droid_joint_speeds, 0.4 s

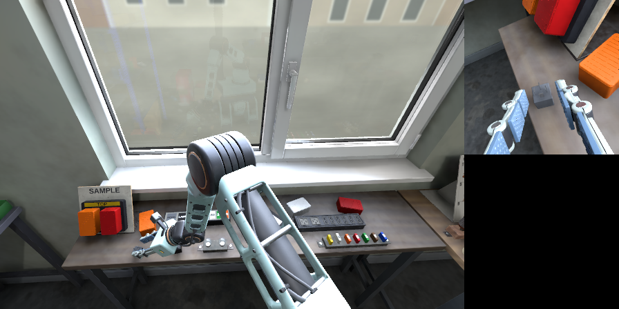R joints -44 59 5 106 125 39 13, 319 559 57, -3 78 -62, 100 4 0, 43. Torso joints 426. Base. Camera 5 154 776, 78 17 -60, 22 -98 0

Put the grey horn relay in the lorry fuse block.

[-0.03, 0.16, 0.01, -0.14, 0.01, 0.00, -0.03, 0.69, 0.000, 0.000, 0.000, 0.000]
